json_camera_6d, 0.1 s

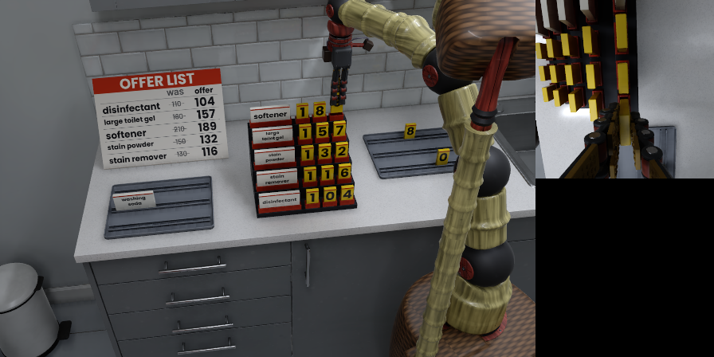R 207 -243 1664, 3 77 64, -11 -64 76, 11. Base. Camera 1142, -3 -77 -63
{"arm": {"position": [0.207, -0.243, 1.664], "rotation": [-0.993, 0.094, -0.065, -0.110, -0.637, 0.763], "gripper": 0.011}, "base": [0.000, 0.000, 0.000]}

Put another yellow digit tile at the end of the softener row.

{"arm": {"position": [0.206, -0.234, 1.671], "rotation": [-0.993, 0.093, -0.066, -0.110, -0.636, 0.764], "gripper": 0.000}, "base": [0.000, 0.000, 0.000]}
